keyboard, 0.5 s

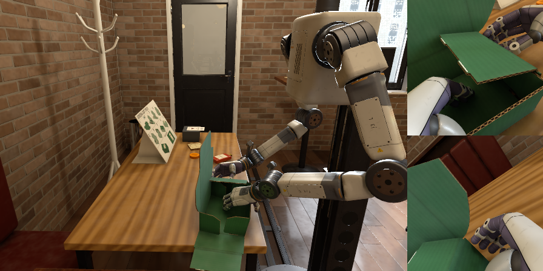R 73 547 1006, -34 26 -91, -94 -3 34, 49, tips 10 20 123, 21 84 125, 4 84 126, -12 85 122, -27 85 110. L 148 592 880, 11 91 40, 93 5 -37, 96, tips 16 8 123, 21 -106 124, 4 -107 125, -14 -106 122, -29 -104 102. Base. Camera 1413, 0 33 95, 100 0 0

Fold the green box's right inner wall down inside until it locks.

R> d7 r1 s2 j1 x11 thumb -1 23 -2 index 0 -8 0 middle 0 -5 -1 ring 0 -8 0 little 1 -9 0 L> x1 ring 1 -1 0
